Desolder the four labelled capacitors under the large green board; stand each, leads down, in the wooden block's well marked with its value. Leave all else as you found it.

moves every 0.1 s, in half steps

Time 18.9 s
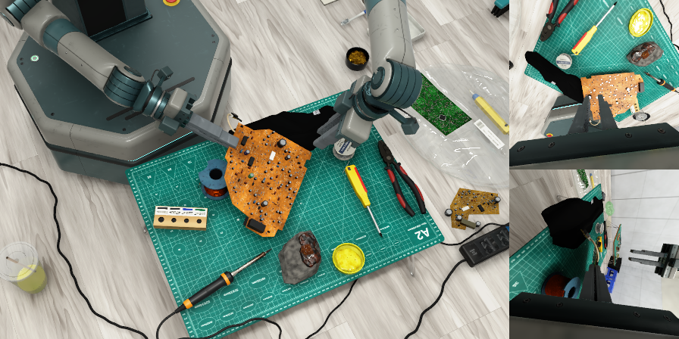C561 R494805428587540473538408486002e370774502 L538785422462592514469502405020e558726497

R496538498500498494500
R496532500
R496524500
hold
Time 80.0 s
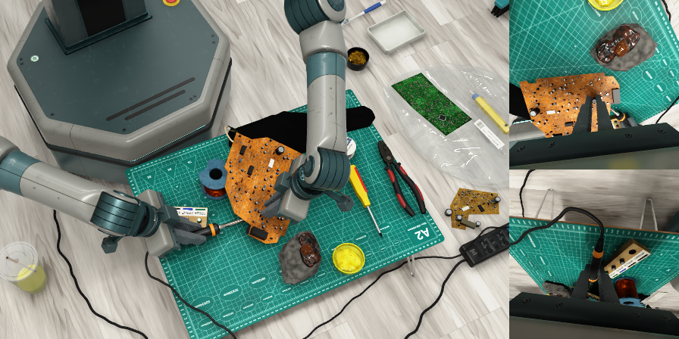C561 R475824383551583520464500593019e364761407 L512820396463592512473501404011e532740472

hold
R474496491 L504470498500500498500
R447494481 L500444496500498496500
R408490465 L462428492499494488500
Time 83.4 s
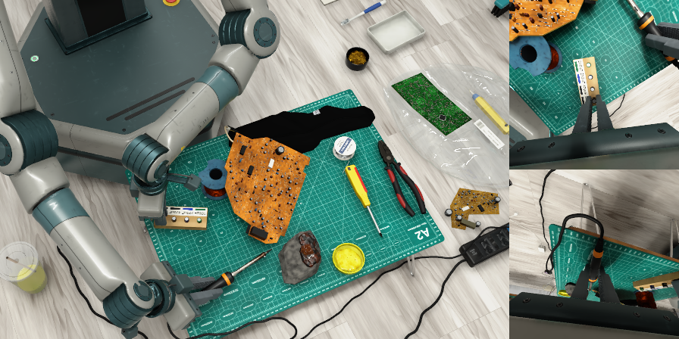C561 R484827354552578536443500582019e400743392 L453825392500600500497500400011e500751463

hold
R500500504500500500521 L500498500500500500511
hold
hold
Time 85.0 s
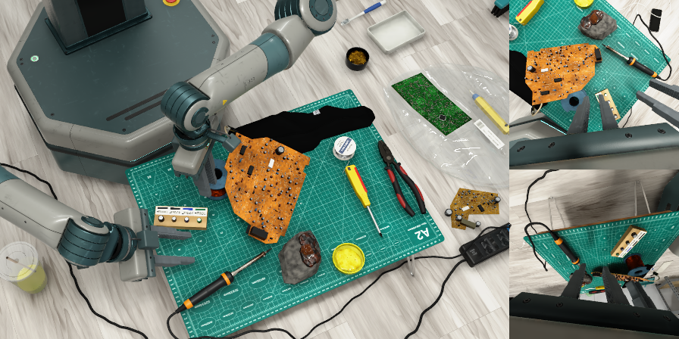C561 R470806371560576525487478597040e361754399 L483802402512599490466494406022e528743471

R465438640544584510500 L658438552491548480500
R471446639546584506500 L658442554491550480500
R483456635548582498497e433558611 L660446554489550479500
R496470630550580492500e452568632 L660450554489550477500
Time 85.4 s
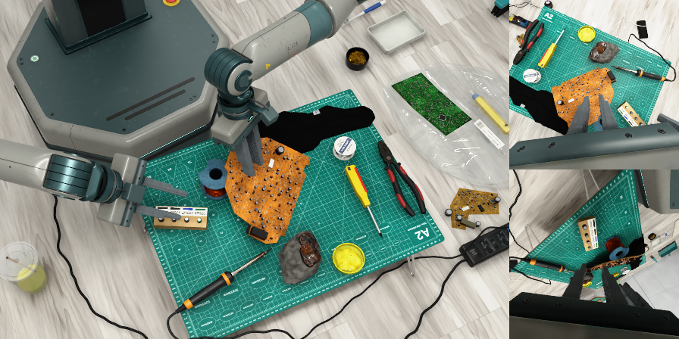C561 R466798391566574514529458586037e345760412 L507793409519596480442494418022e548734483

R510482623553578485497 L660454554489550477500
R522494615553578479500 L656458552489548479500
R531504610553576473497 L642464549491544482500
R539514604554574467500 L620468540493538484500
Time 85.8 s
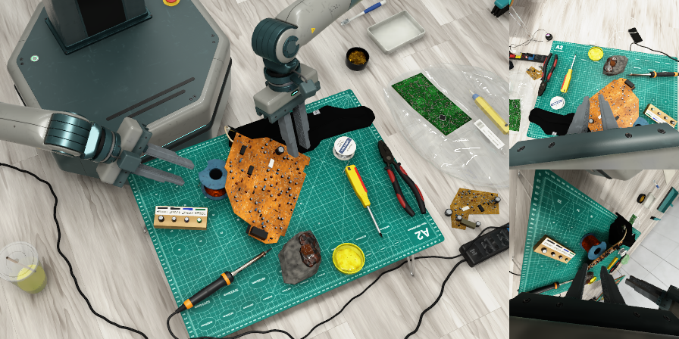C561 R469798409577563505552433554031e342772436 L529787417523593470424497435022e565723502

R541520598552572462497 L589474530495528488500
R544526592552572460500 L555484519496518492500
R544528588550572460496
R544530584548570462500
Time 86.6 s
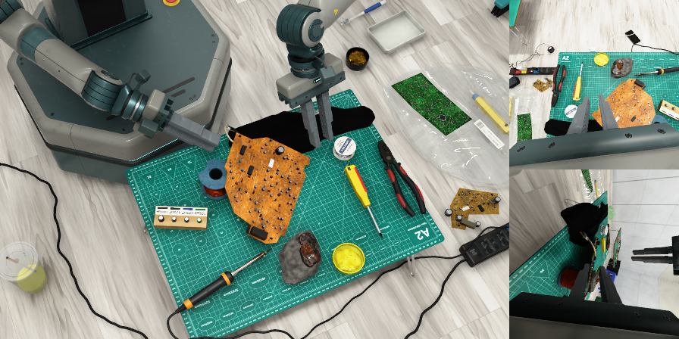C561 R484807430588540475538408489024e357778499 L539785420523591465417500444022e571717513

hold
hold
hold
hold
hold
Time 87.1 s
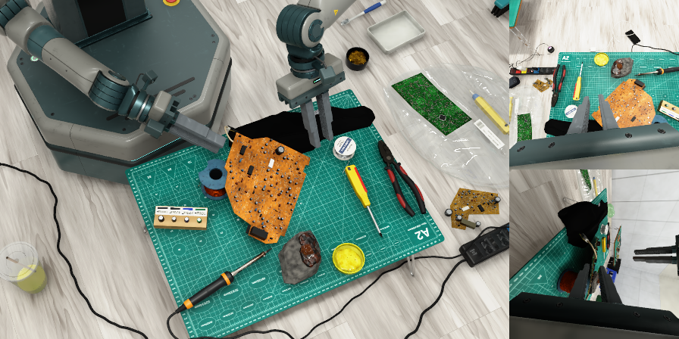C561 R486808430588539474537408488024e360778501 L539785420523591465417500444022e571717513

hold
R498500500
R496500498
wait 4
R514504497
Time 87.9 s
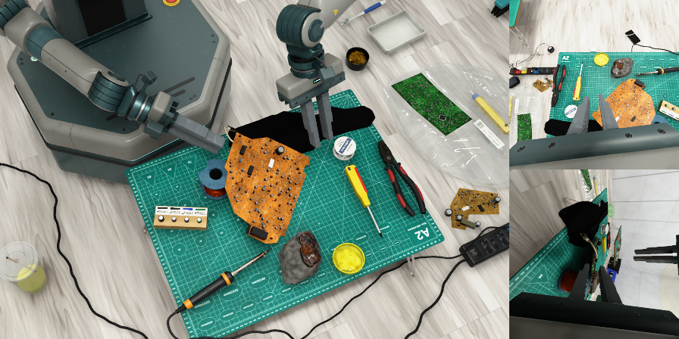C561 R485809430588539474538408488024e360778500 L539785420523591465417500444022e571717513

R530510491
R539514490
R539514488
R535514490502500500500
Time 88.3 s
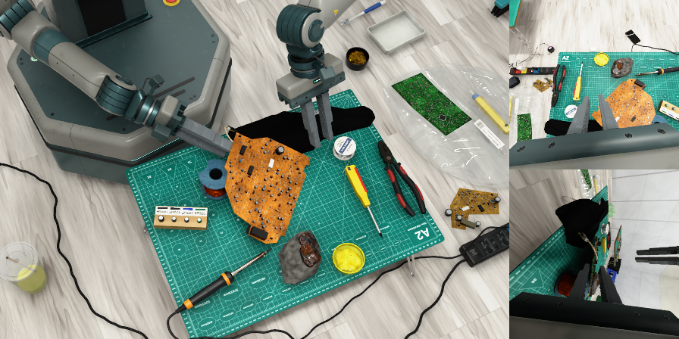C561 R490811428588539474537408488024e364779499 L539785420523591465417500443022e571717513

R530510491
R520508495
R510504496500500500476
hold
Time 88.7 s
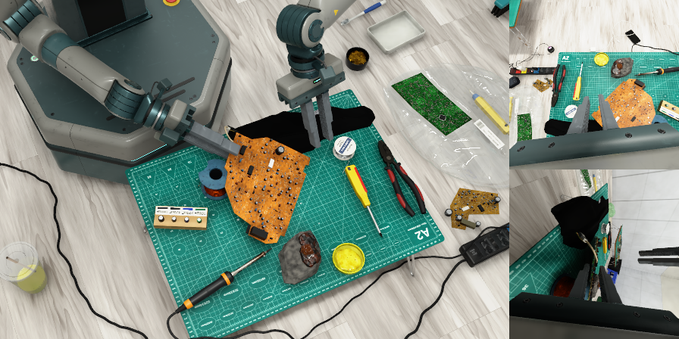C561 R494812427588540474537408487013e368780497 L539785420523591465417500444022e571717513

hold
R500498500
hold
hold
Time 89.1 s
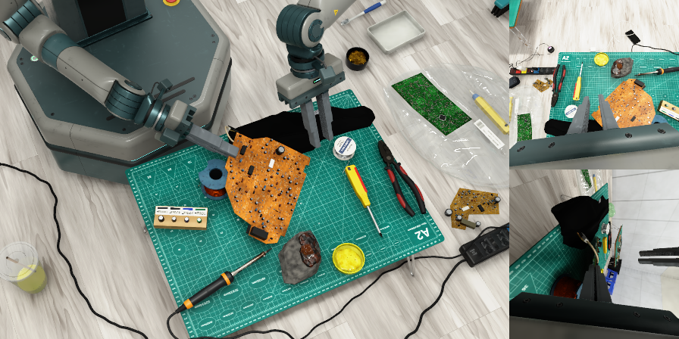C561 R494812427588539474537408487001e368780497 L539785420523591465417500444022e571717513

R500494500
R500476500
R500454500
R502430502496494504500
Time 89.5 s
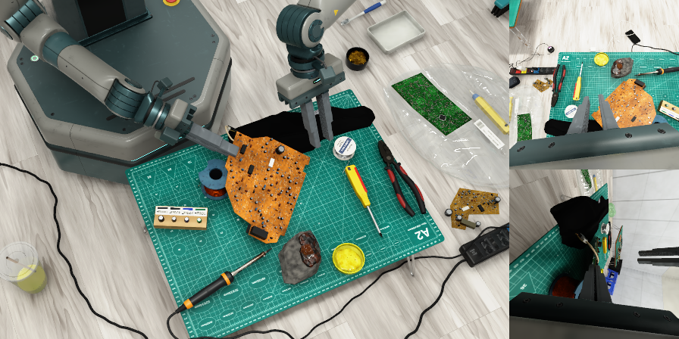C561 R494810427588540475538409487002e369780498 L539785420523591465417500444022e571717513

R504416504492490510500
R506416506485482517500
R508420506481478523500
R508428506479474527500
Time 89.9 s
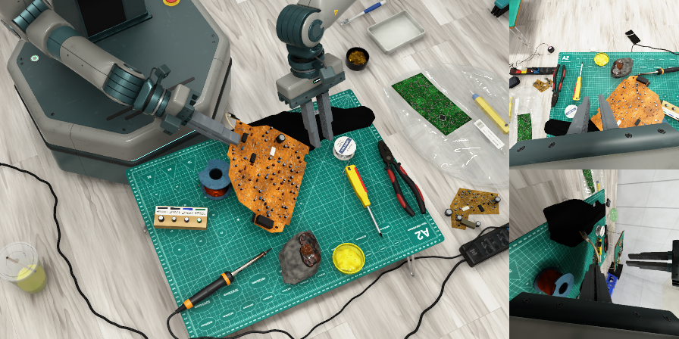C561 R495799428586546479546412495002e374780498 L539785420523591465417500443022e571717513

R506432504479472529500
R502436494477472529500
R497438478475474529500
R486442449471478527500
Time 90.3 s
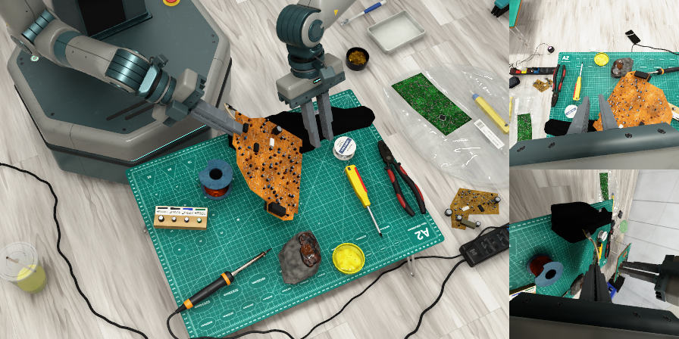C561 R496789428580558485560421512002e380782487 L539785420523591465417500443022e571717513

R478446421469482525500 L494498500500500500509
R469452394467484520500 L474502501
R464458378467488518500 L446508501500500500518
R460462368467490518500 L406518503
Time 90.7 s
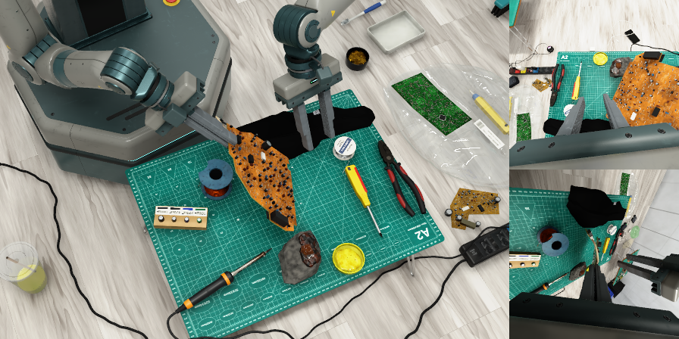C561 R492782414574565483567432530002e384783468 L536785420523591465418500443047e570718511

R459464364467492516500 L374524504500500500518
R459464362465492516500 L347530507
R459464362465492514500 L334532506500500498518
R459464362465492514500 L325534508
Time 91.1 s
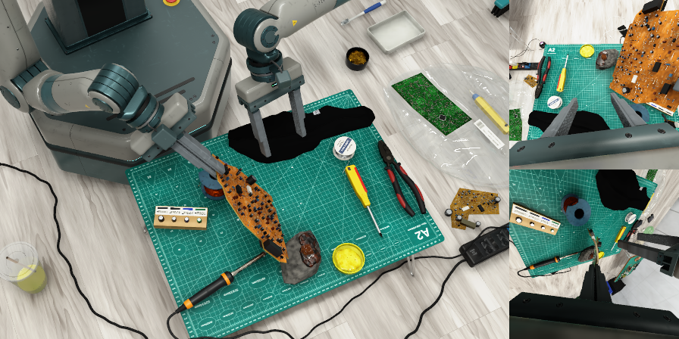C561 R486777394568568475571445543002e382780448 L516790421523591466417500444083e563727501

R459464362465494514500 L323534507498500500516
R459462362465492516500 L325532508
R459462362465494516500 L336534506500500500504
R459460362465492516500 L374542500500500500500
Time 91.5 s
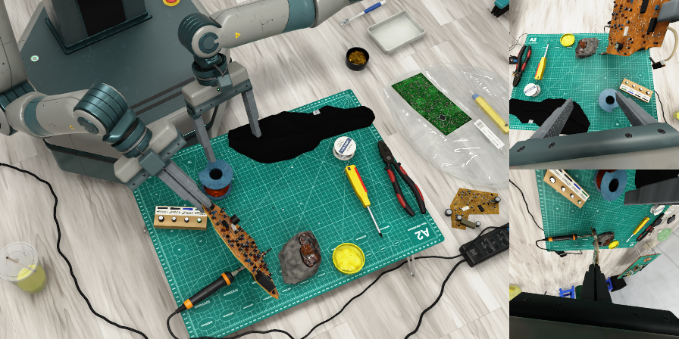C561 R480773373564569465573460555002e378775431 L490795421524591465418500443103e547739488

R459462362467492516500 L418548492
R461462364467492516500 L458540492
R462462370467494516500 L482524493
R465466386471494515500
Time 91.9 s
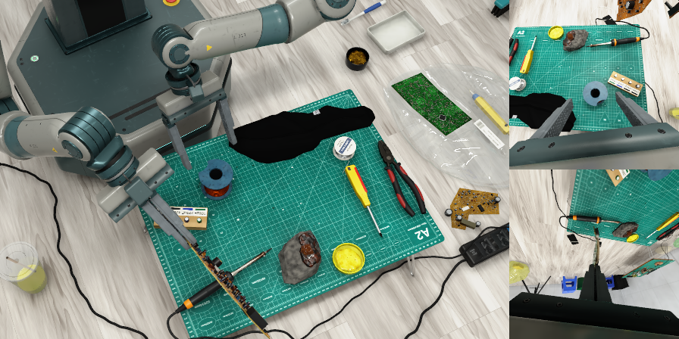C561 R475768352559568457574476563002e374768417 L480802420524591465418500443103e538744483

R472472409475496511500
R481480441
hold
hold
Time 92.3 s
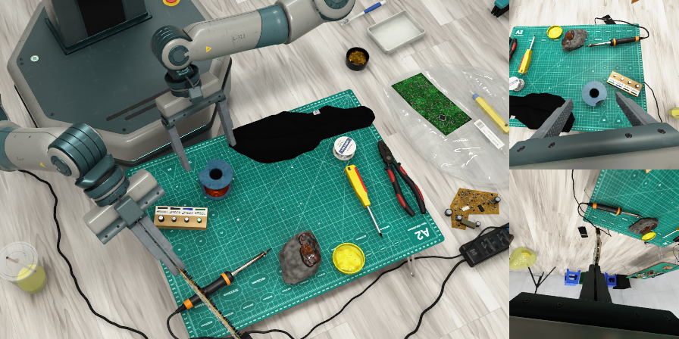C561 R471765341556567451573486567002e371764411 L480802420524591465418500443103e538745483

R498494498496500500500
hold
hold
hold
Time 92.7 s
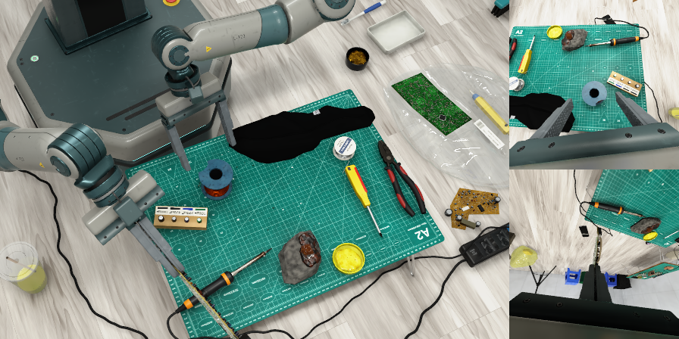C561 R471764340556566451573487567002e371764410 L480802420524591465417500443103e538745483

L506522492
L513546483
L517566475
L519572473
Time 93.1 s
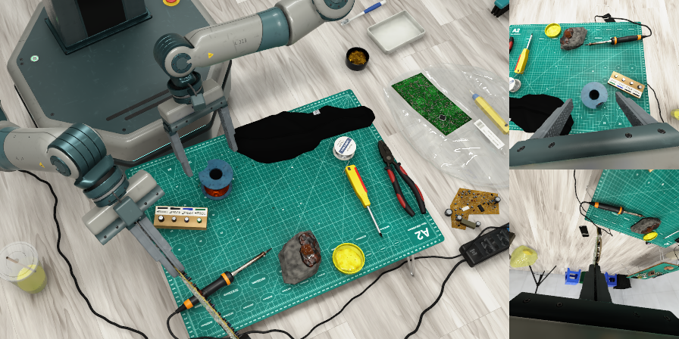C561 R471764340556566451573488567002e371764410 L481807418524591466418500443103e538745484

L517566475
L515556479
L509538486
L504520492498500500463
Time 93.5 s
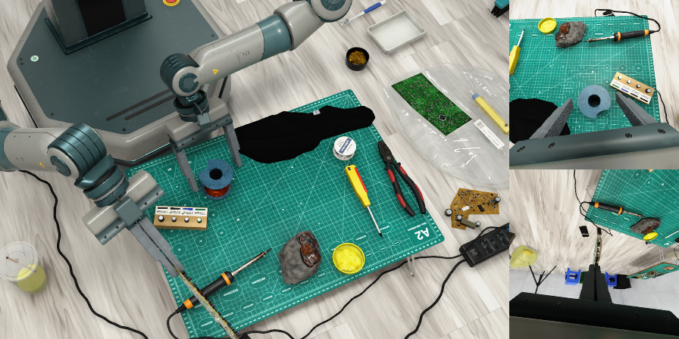C561 R471764340556566451573487567002e371764410 L483816415524591466418500443103e537747485

hold
hold
hold
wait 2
L500494500
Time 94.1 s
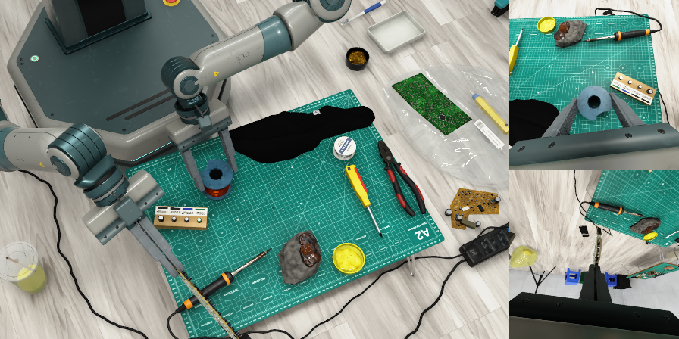C561 R471764340556566451573487567002e371764410 L484818414524591465418500443076e537747485

L504472498
L516448495e520482497
L559442485e544466508
L605454477e567454525
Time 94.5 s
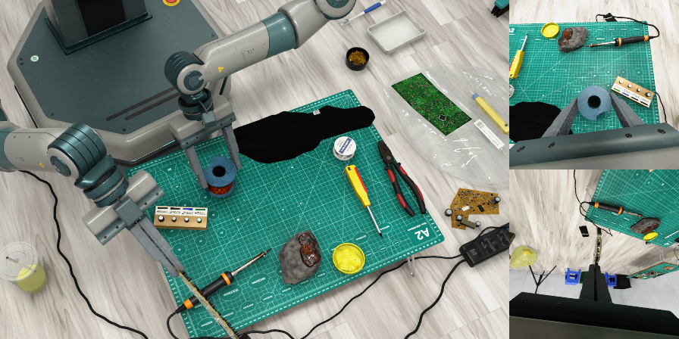C561 R471764340556566451573487567002e371764410 L487812413524591465417500444076e539746485

L646474467e580444540
L666484462500500500500
L674490460
L678492459
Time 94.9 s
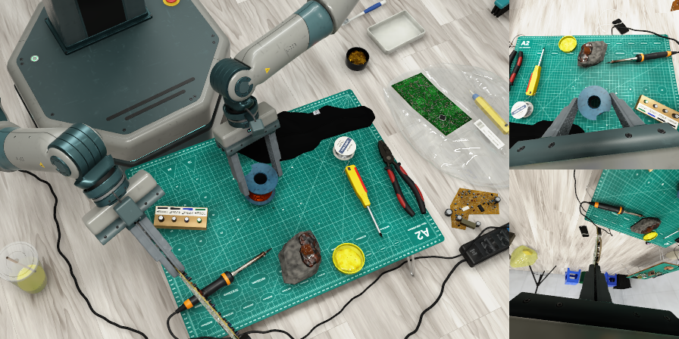C561 R471764340556566451573487567002e371764410 L512810407523591466417500444076e551737491

L680494459
R500498504498498500500 L680494459
R503506522492496506500 L680492459
R506514546481494513500 L674496462
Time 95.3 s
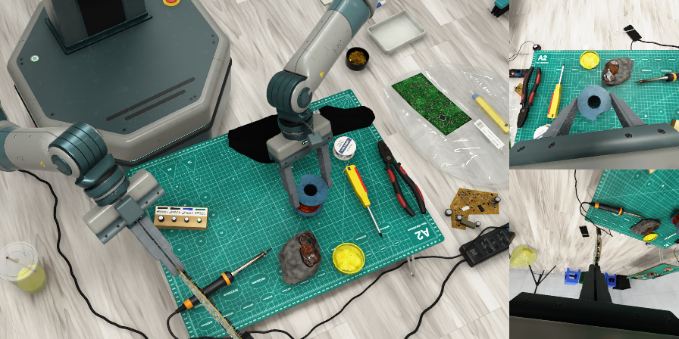C561 R471765342556567450573490568002e371764410 L539810401523591466417500444076e560729497

R508526574469492521500 L650510467
R511534597461490528500 L617528476
R513540611456488532500 L573538484
R514542619454488534500 L536538492
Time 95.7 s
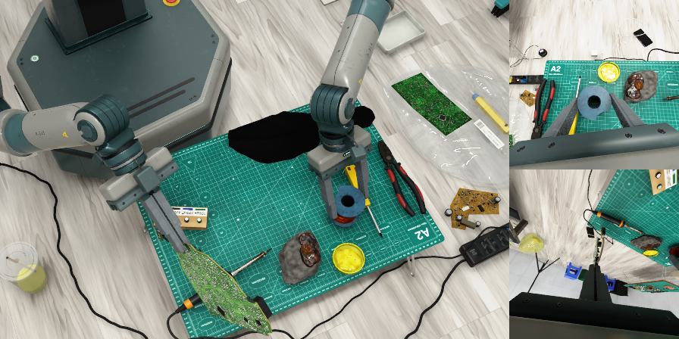C561 R473771355548564440570514570002e370769417 L556815397523591465417500444076e562726498

R516542621454488534500 L512528497
R516540621452488534500 L502516500500500498524
R516540621452488534500
R516540623452486534500 L498498504
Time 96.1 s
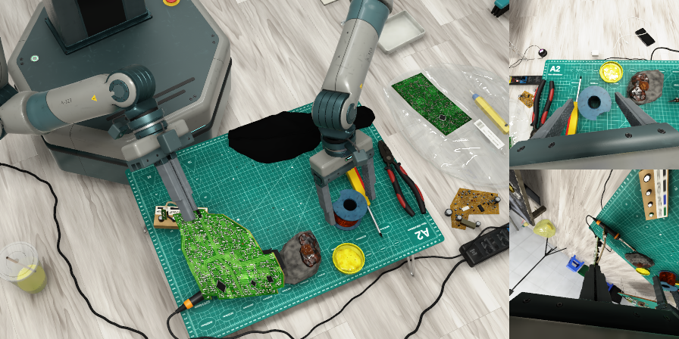C561 R475777373541555428560543567002e371774429 L557817397524591465417500444100e561727497

R516540621454486534500 L494482510500500500500
R518538623454486534500e513524563 L487460517
R516538623454488536500e515520561 L483428525
R518538623454488536500 L478404531
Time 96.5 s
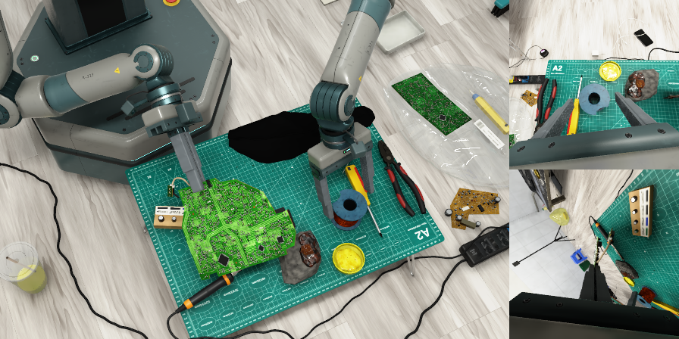C561 R478784391537544418546568557002e372778439 L556812399524591465417500444100e563726499

R518538623452488536500 L476388533
R520538621454486536500 L478384531
R527546613456484538500 L483396527
R537556600460480542500 L487414519
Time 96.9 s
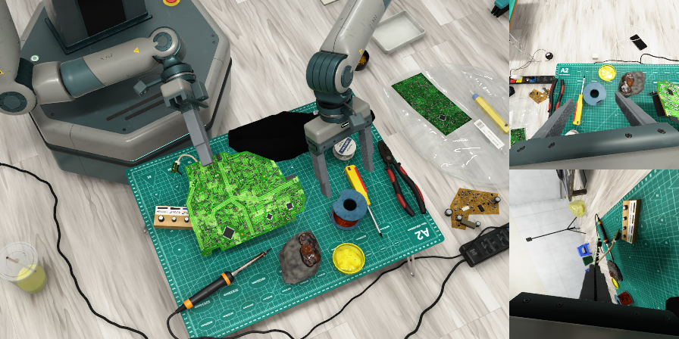C561 R481790409535531412527587541002e375781449 L553795403524590465417500444100e568718504

R552574575470476549500e547502520 L489444513
R564586549477474551500e556498503 L494468508
R565588525486476549500 L496486504
R559578513490478544500
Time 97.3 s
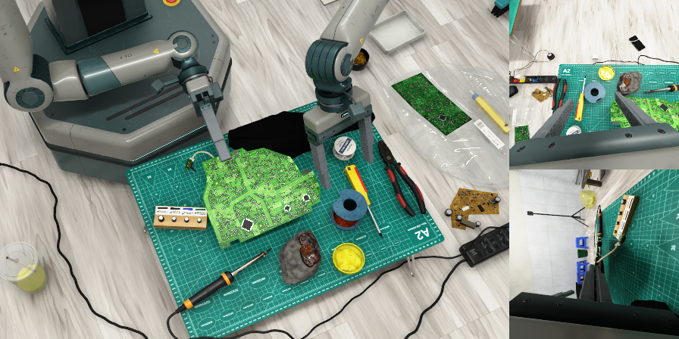C561 R490803417538530413498595531002e382781451 L552790405524591465417500444100e570715505

R540554506495484530500
hold
R508510500
hold
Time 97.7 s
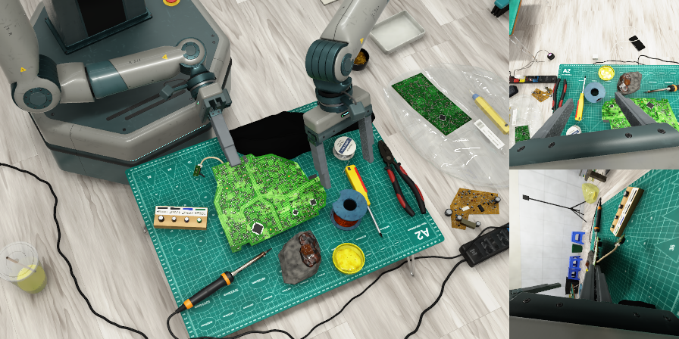C561 R494809417540533414486594530002e386781451 L552790405524591465417500444100e570715505

hold
R500498500
hold
hold
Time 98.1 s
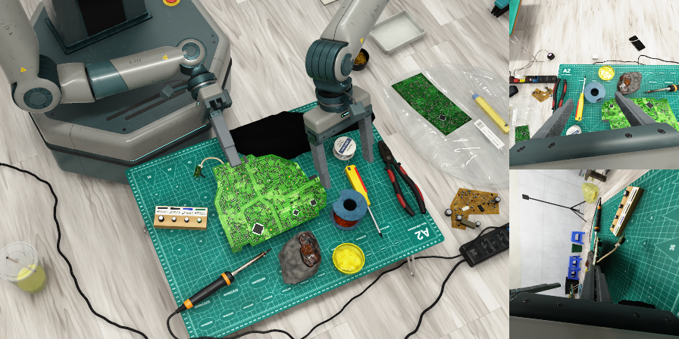C561 R494809417540533414486594530002e387781451 L552790405524591465417500444100e570715505

R498508500498500498500
R496518500
R496524500
R496522500498500500523
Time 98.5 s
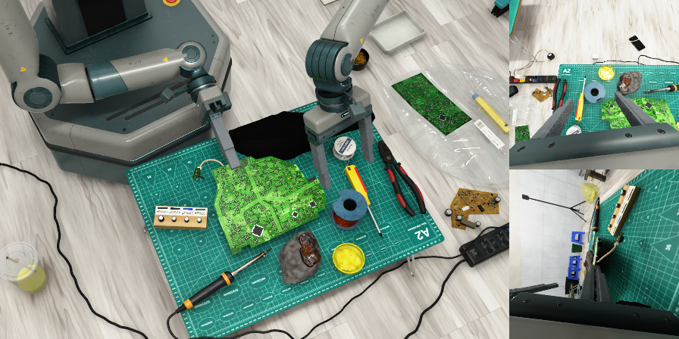C561 R494812417540533414486595530002e386781451 L552790405524591465417500444100e570715505

R498514500
hold
hold
R500502500
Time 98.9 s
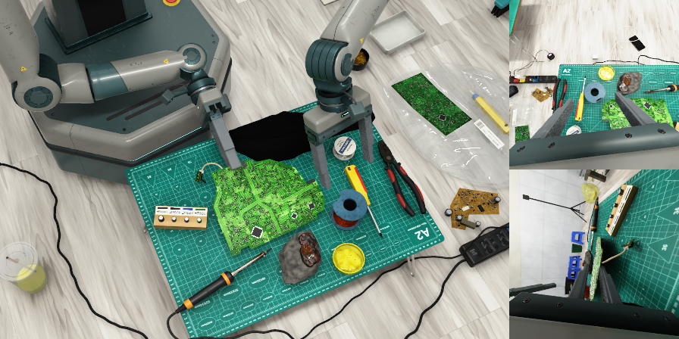C561 R494813417540532414486595529025e386781451 L552790405524591465417500444100e570715505

R498512502502500500500
R498526504506500500500
R496536506508500502500
R496542508510500502500
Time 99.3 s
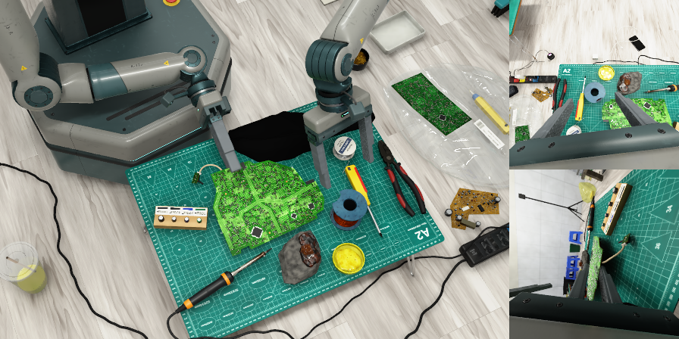C561 R494817418539535415485594531025e386781452 L552790405524591465417500444100e570715505

R493542512514500507500
R493538518522500509500e500500504
R489528525522500509500e498500504
R486518531520500509500e494502508
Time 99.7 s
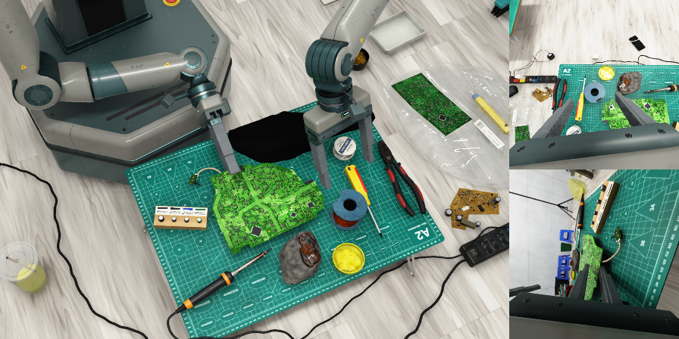C561 R493823420538544419482590540025e386781453 L552790405524591465417500444100e570715504

R482506537
R480490541
R478460545
R478428547
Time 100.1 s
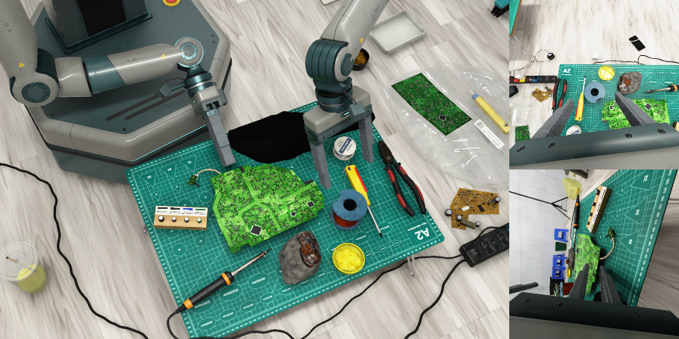C561 R490821427537548420480588543025e384782456 L552790405524591465417500444100e570715504

R478404549
R478394547500500500540e493502518
R478398543500500500540e497502514
R480412537500500500535e503502512
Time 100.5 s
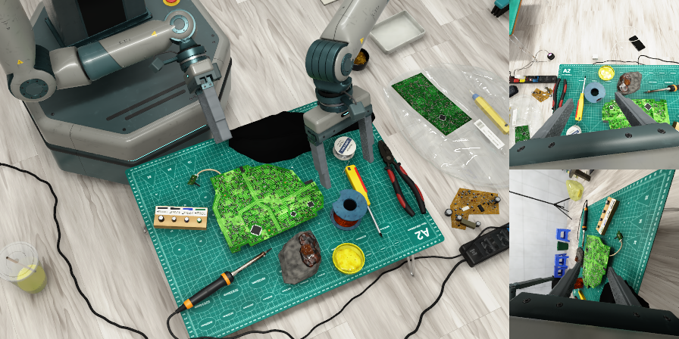C561 R487806434537548421479587544064e382782459 L552790405524591465417500444100e570715505

R487438525
hold
hold
hold
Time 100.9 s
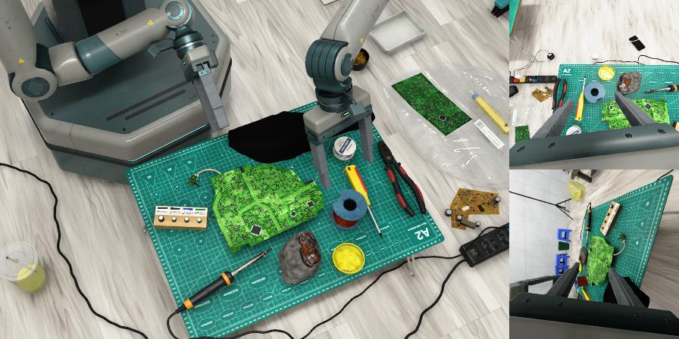C561 R486800436537549421479587544070e382782460 L552790405524591465417500444100e570715504

hold
hold
R498498500
hold
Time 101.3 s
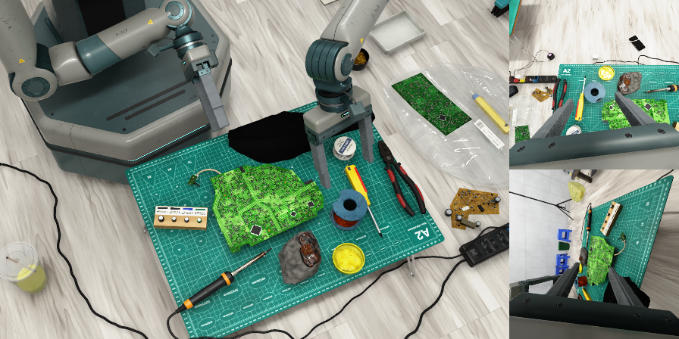C561 R486800436537548421479588544070e383782460 L552790405524591465417500444100e570715504

hold
hold
hold
hold
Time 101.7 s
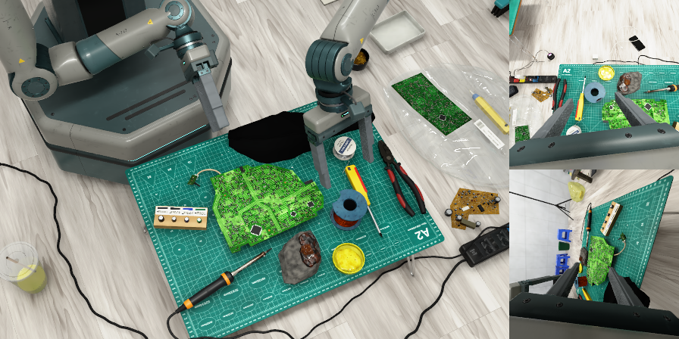C561 R485800436537548421479588544070e383782460 L552790405524591465417500444100e570715504

done
